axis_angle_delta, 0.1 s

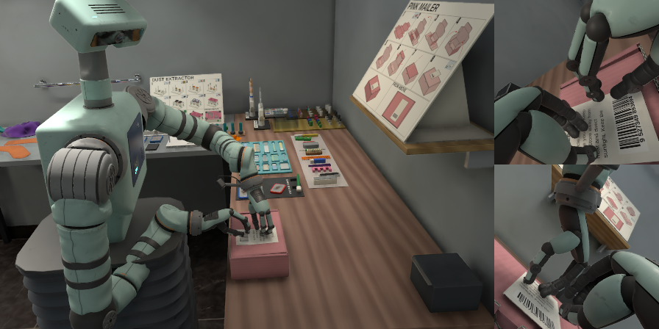R 328 -16 97, 71 -3 -70, 70 -5 71, 6, tips 13 31 103, 18 49 105, 3 51 105. L 377 14 79, 0 2 -100, -46 89 2, 19, tips 13 -23 104, 18 -54 106, 3 -56 105. Base. Camera 282 -931 688, 7 92 -40, 99 -10 -6

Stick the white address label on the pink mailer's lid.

right position: 2.2 -0.3 -1.4; rotation: -0.41 0.89 -0.20 1.2; gripper: 0.3; thumb: 0.0 0.4 0.0; index: 0.0 -0.2 0.0; middle: 0.0 0.0 0.0
left position: -0.1 0.4 -1.0; rotation: 0.71 0.69 -0.14 1.1; gripper: 2.7; thumb: 0.0 0.0 0.0; index: 0.0 -1.1 0.2; middle: 0.0 -0.5 0.3
base: 0.0 0.0 0.0
